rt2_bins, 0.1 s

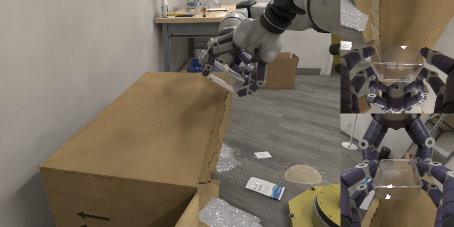R 608 -196 849, 45 88 -14, 80 -32 51, 104, tips 29 -66 234, 29 64 234, -29 72 235, -29 -71 235. L 639 -140 837, 28 -56 -78, 79 -32 52, 119, tips 29 73 234, 29 -72 234, -29 -72 234, -29 73 235. Camera 1073 710 1130, -23 -88 -42, -96 27 -4

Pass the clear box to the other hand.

0 129 128 128 128 128 128 119 128 128 128 128 128 128 128 127 128 128 129 128 127 130 131 128 128 128 88 128 135 128 128 122 128 128 122 128 128 134 128
